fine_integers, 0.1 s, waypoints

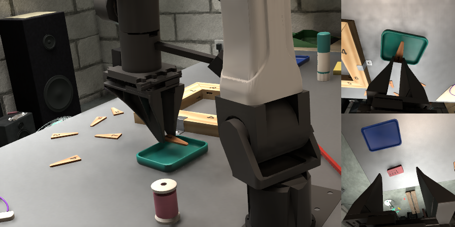R 399 -297 927, -4 1 -100, 2 100 1, 75. L 282 198 834, 9 0 -100, 12 99 1, 19. Camera -126 688 1079, 59 -74 -32, -80 -60 -10
39922,-29719,92696,-244,-31039,-216,7500,28154,19769,83360,1822,30509,45,1859

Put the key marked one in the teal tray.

39925,-29724,92698,-246,-31041,-216,7500,28088,20188,82465,1705,30494,33,893
